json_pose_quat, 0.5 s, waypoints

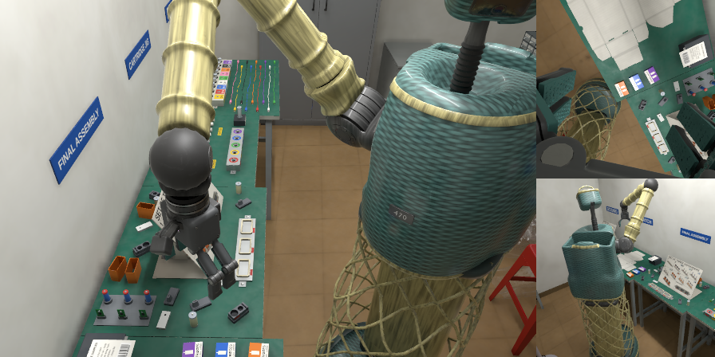R 655 -150 541, 0 0 -100, 0 -100 0, 112. Base. Camera 928 270 1104, -58 -55 -60, -69 73 0
{"arm": {"position": [0.655, -0.150, 0.541], "rotation": [0.001, -1.000, 0.000, 0.000], "gripper": 0.112}, "base": [0.000, 0.000, 0.000]}

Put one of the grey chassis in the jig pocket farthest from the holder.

{"arm": {"rotation": [0.000, -1.000, 0.000, -0.001]}, "base": [-0.002, 0.000, -0.308]}
